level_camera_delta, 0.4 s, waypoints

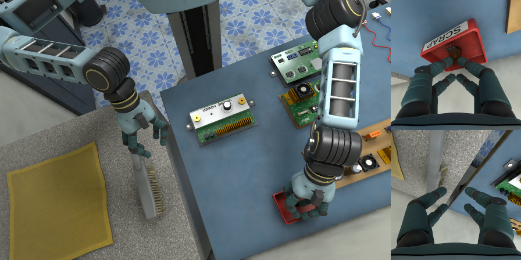R -193 526 152, 11 90 -42, 72 22 66, 32, tips 19 -24 131, 19 24 131, -19 24 131, -19 -24 131. L 177 617 -6, -10 86 -51, 98 1 -19, 5, tips 19 10 131, 19 -12 132, -19 -8 130, -19 8 130. Base. Camera 660, -14 93 33, 99 14 0

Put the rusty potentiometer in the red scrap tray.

R500500500500500500499t500500500i500500500m500501499r500500500 L500468502500499499526t500515500i500488500m500485500r500514501 B500500500
